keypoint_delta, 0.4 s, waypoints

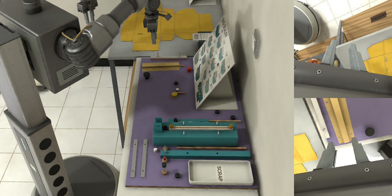R -17 985 1604, 5 100 -1, -7 0 -100, 38. L -377 988 1841, 0 100 0, 63 0 78, 28. Base. Camera 1973, -4 65 76, 100 6 0

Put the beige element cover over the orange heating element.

R502657507496502494504498493 L501500499 B500500500
